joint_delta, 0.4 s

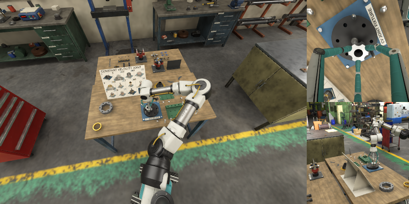R joints 54 126 -68 130 100 -67 -50, 227 -601 72, 0 0 -100, 57 82 0, 38, tips 0 -24 198, 23 13 199, -22 13 199. Torso joints 314. Base. Head -76 56. Camera 46 -81 987, 14 -54 -83, -97 -24 0

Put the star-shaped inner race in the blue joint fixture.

R523536488500521492470485t500514496i479489493m521487492 B500500500
